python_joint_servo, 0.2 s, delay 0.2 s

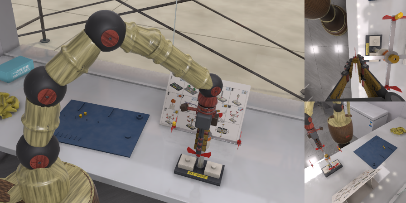R joints 49 13 26 89 0 52 38, 406 -435 256, -1 1 -100, 100 5 -1, 12. Torso joints 261. Base. Camera -560 -587 1094, 78 29 -55, 37 -93 4
arm.servo_j([0.859, 0.222, 0.461, 1.554, -0.003, 0.912, 0.662])
arm.gripper.move(0.012)
torso.move(0.261)
base.move(0.000, 0.000, 0.000)

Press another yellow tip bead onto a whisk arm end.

arm.servo_j([0.858, 0.229, 0.466, 1.554, -0.002, 0.899, 0.662])
arm.gripper.move(0.007)
